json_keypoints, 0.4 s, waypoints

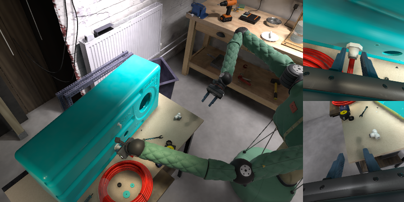R 617 -219 117, 66 56 -50, 65 -76 0, 46. L 1195 86 108, 49 -45 -74, -61 -79 8, 35. Camera 1086 730 1209, -7 -67 -74, -100 8 2
{"right": {"points": [537.7, -285.8, 177.5, 595.8, -193.6, 117.4, 638.4, -243.9, 117.6]}, "left": {"points": [1135.7, 140.8, 197.6, 1177.7, 64.3, 110.7, 1211.5, 108.2, 106.2]}}

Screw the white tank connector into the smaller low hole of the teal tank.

{"right": {"points": [537.6, -285.5, 177.6, 595.8, -193.4, 117.5, 638.3, -243.6, 117.7]}, "left": {"points": [1138.8, 146.2, 196.5, 1187.5, 78.2, 109.9, 1199.9, 94.2, 106.7]}}
